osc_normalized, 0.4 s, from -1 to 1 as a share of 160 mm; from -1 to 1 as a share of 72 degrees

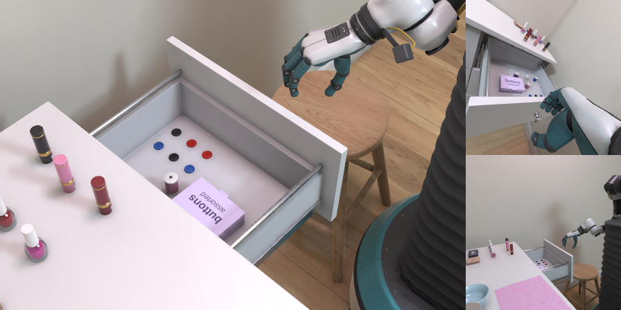R 257 -344 795, 15 -13 -98, 74 -64 20, 50, tips 15 14 124, 21 79 125, 4 79 125, -13 80 122, -28 81 109. Camera 978 166 1669, -45 -45 -77, -69 73 -2

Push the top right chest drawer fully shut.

[-0.017, -0.019, -0.405, -0.021, -0.027, 0.038, -0.04, 0.000, 0.000, 0.000, 0.000, 0.000, 0.000, 0.000, 0.000, 0.000, 0.000, 0.000, 0.000, 0.000, 0.000, 0.000]
